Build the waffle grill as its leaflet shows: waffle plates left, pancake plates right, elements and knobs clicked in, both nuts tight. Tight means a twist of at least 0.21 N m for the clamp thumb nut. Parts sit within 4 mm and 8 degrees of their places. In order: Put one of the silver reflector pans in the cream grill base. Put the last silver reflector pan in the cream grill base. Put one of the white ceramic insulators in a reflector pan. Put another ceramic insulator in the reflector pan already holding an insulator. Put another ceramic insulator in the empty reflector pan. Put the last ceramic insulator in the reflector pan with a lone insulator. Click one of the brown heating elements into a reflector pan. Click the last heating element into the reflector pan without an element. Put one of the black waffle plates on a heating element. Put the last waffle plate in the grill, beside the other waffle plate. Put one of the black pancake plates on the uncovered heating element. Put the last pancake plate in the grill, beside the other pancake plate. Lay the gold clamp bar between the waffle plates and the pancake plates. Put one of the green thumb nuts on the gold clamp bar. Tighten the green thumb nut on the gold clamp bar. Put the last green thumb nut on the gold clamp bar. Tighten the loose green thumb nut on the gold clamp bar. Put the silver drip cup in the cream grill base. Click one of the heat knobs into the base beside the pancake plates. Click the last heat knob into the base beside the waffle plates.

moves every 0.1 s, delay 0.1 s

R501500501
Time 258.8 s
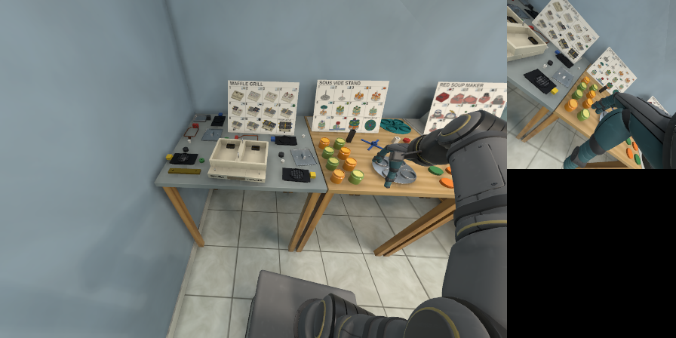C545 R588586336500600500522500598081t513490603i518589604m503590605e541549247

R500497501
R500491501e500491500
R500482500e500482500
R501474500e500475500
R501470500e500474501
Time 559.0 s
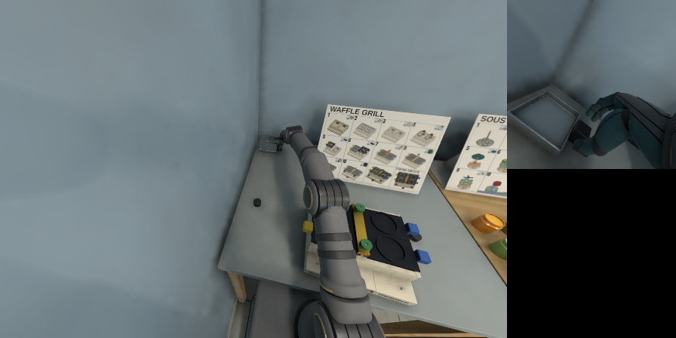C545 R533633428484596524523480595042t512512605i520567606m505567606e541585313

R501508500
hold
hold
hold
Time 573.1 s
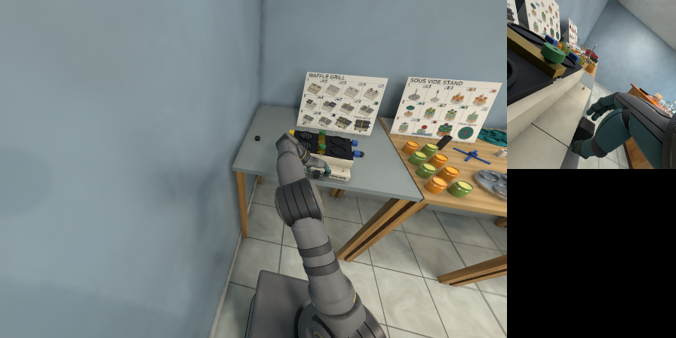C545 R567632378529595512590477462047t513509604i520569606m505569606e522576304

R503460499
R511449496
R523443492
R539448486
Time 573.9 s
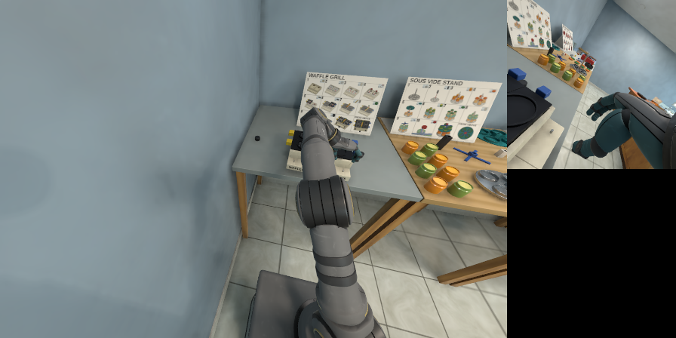C545 R586606371529595512590477463047t513509604i520569606m505569606e530566297

R521501492
hold
hold
hold
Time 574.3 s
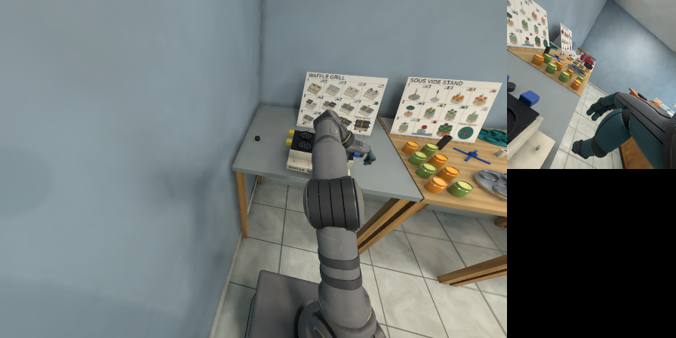C545 R593606369529595512590477463047t513509604i520569606m505569606e533564295

hold
B507500500
B519500500
B534500499
B546500499
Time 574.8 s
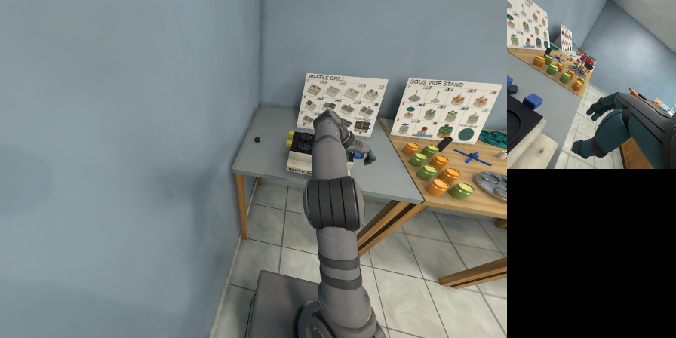C544 R593606369529595512590477462047t513509604i520569606m505569606e533563296

B556500499
B563500499
B566500499
B567500499
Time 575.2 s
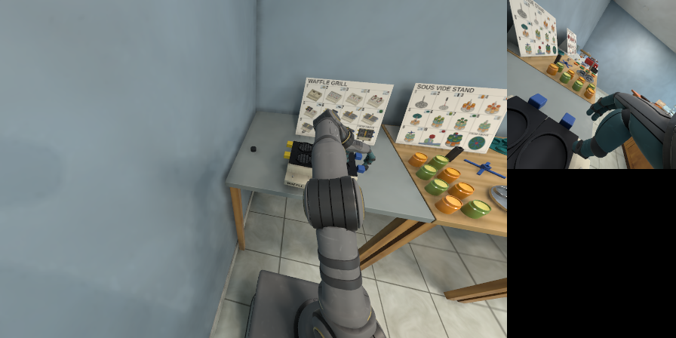C544 R593606369529595512590477462047t513509604i520569606m505569606e533564296

B564501499
B557501499
B547500499
B535500499
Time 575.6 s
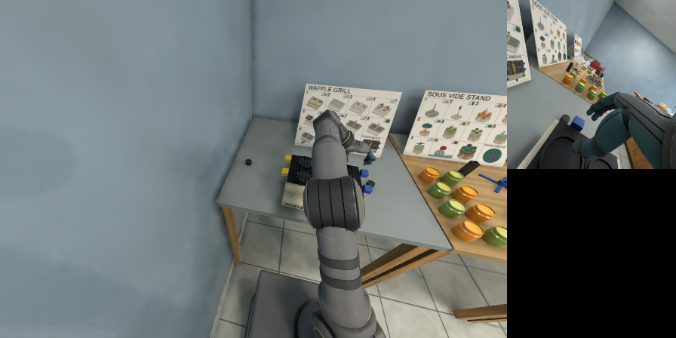C545 R593606368529595512590477463047t513509604i520569606m505569606e532564292

B521500499
R500498498500500500500
hold
hold
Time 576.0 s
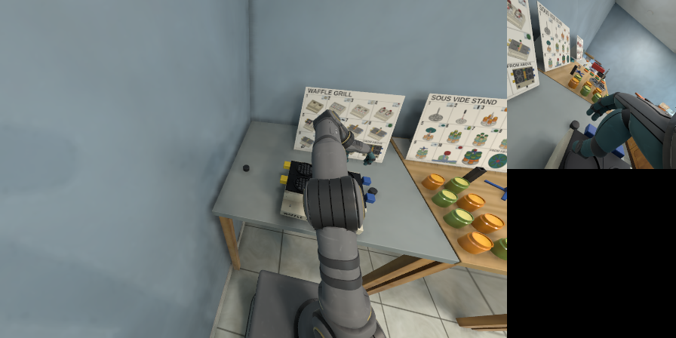C545 R593606368529595512590477463047t513509604i520569606m505569606e532563295

hold
hold
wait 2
R501497500
R501491500e500491500
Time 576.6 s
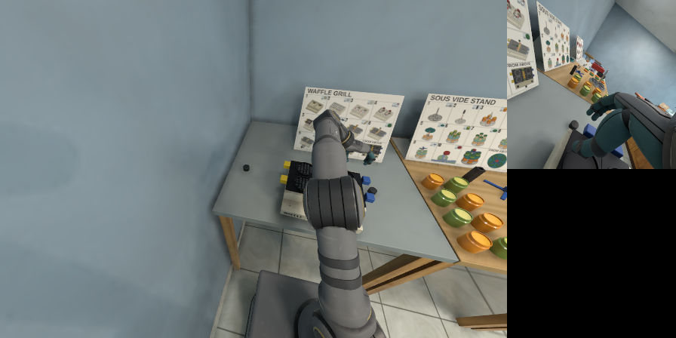C545 R593606369529595512590477463047t513509604i520569606m505569606e533564295

R501483500e500483500
R501475500e500475500
R500470500e500474500
R500468500e501474500
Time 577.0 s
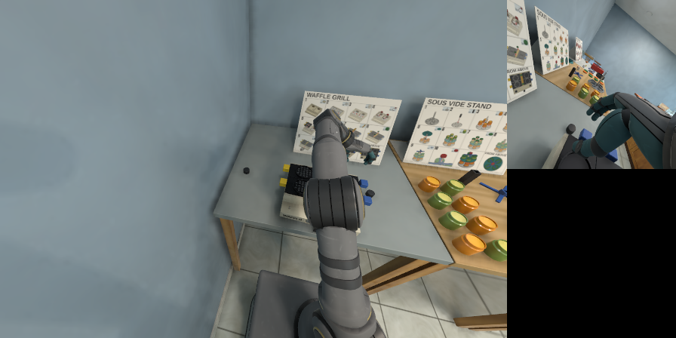C545 R593605369529595512590477463047t513509604i520569606m505569606e533565295

R501471500e501475500
R501475500e500475500
R501475500e500475500
R500475500e500475500
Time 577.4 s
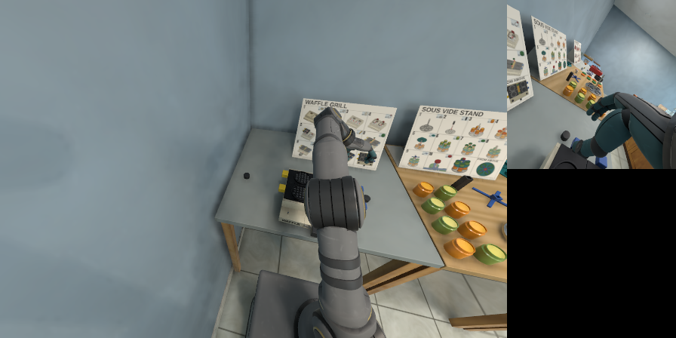C545 R593604369529595512590477462047t513509604i520569606m505569606e533563295

R501476500e500475500
R501475500e500475500
R501476500e500475500
R501475500e500475500
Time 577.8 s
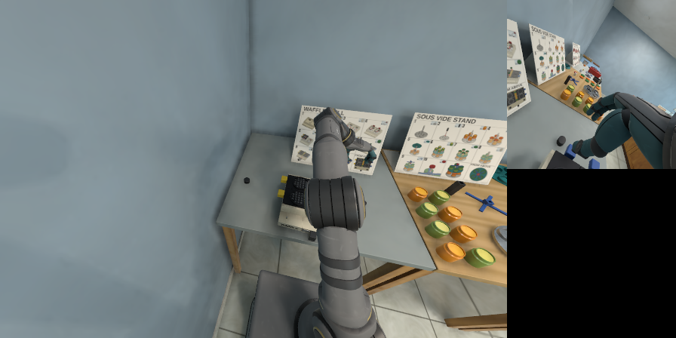C545 R593604369529595512590477462047t513509604i520569606m505569606e533565295

R501478500e499475500
R501483500e499477500
hold
hold
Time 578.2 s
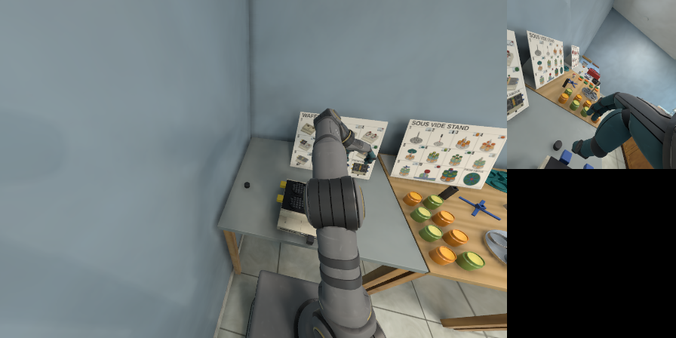C545 R593606369529595512590477463047t513509604i520569606m505569606e533565295

hold
hold
hold
R502501499
R508511497499501502500
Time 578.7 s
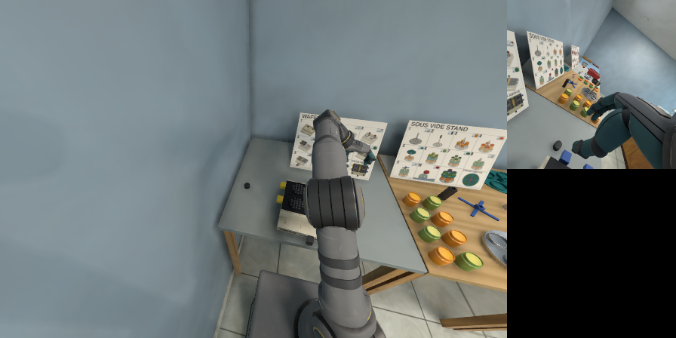C545 R593606369529595512590477463047t513509604i520569606m505569606e533564295

R516524494499502504500
R527541492497504507500
R534552489497506509500
R539560488496507512500
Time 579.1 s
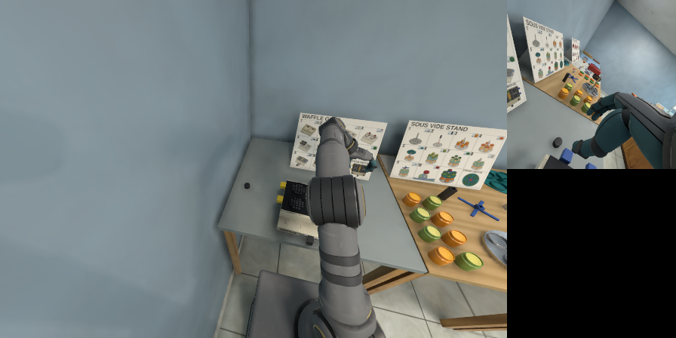C545 R599616367524597509590481460047t513509604i520569606m505569606e534565297

R541563487496508513500
R541564487496508514500
R538563487497507513500
R532557489498506511500
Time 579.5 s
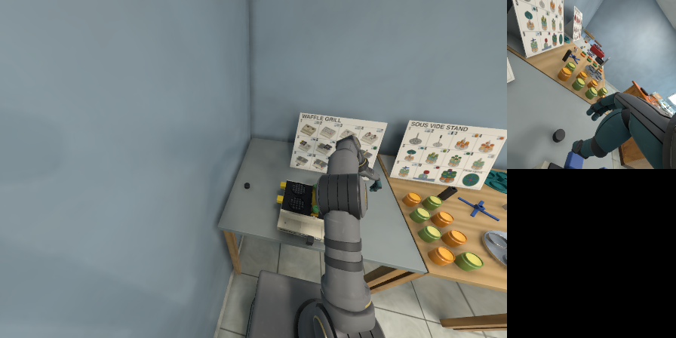C545 R612638362510600502587492452047t513509604i520569606m505569606e543572305

R523549492499505508500
R513538496
R506529498500501502500
R502517499
